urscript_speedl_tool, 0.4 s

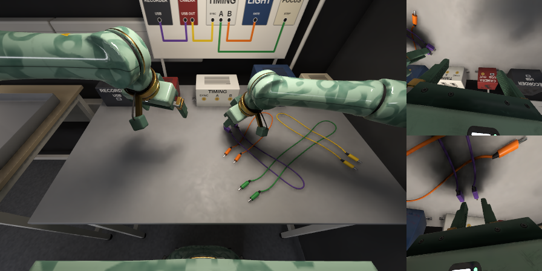R 102 410 383, -24 90 35, -80 2 -60, 32. L -112 305 333, 10 90 41, -97 -1 26, 110. Base. Head 0 52. Camera 463, 0 79 61, 100 0 0

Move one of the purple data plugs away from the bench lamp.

speedl(in_tool([0.009, 0.002, 0.019, 0.00, 0.00, 0.00]), a=5) # right
rq_move(181) # right
speedl(in_tool([0.000, 0.000, 0.000, 0.00, 0.00, 0.00]), a=5) # left
rq_move(0) # left
set_base([0.000, 0.000, 0.000])
set_head([0.00, 0.00])
